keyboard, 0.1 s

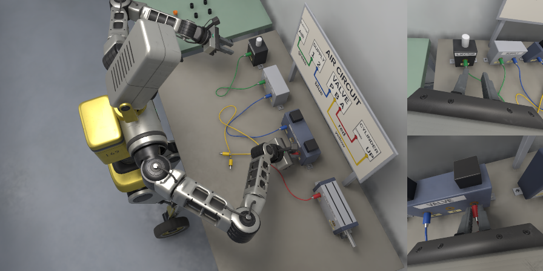R 299 1304 490, 68 69 24, 33 0 -94, 13. L 65 1224 934, 80 60 1, 1 0 -100, 30. Base. Camera 1364, -3 91 40, 100 4 0

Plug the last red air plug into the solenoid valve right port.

R> d3 w1 x13
